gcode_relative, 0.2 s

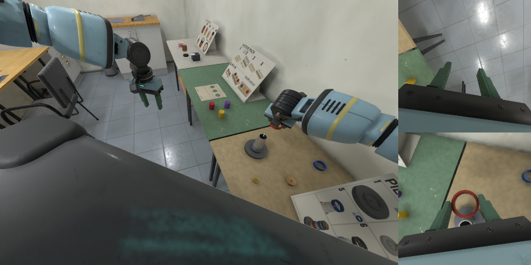R 633 -140 185, 53 -20 -82, -36 -93 0, 56. L 449 390 260, 0 0 -100, -10 99 0, 55. Camera 97 30 629, 59 24 -77, 38 -92 0

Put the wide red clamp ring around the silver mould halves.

T1 G91 G1 X-31.0 Y24.1 Z-8.6 A0.0 B0.0 C0.0 S48.0
T2 G91 G1 X0.0 Y-0.1 Z0.0
